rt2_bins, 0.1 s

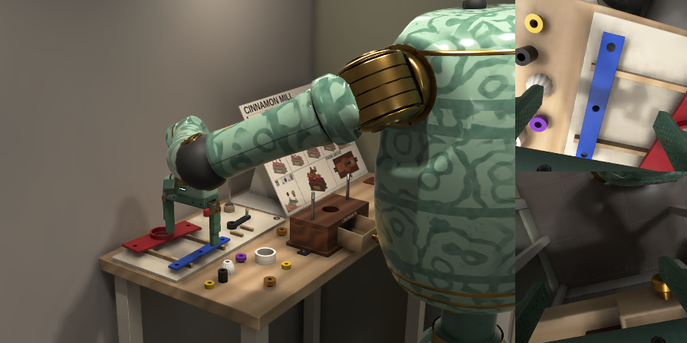R 306 -204 41, 1 0 -100, -17 99 0, 109. L 542 203 76, 0 0 -100, 98 20 0, 110. Base. Camera -583 1082 697, 69 -65 -32, -69 -72 0

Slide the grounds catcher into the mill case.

0 135 129 129 128 128 128 2 128 128 128 128 128 128 0 128 128 128
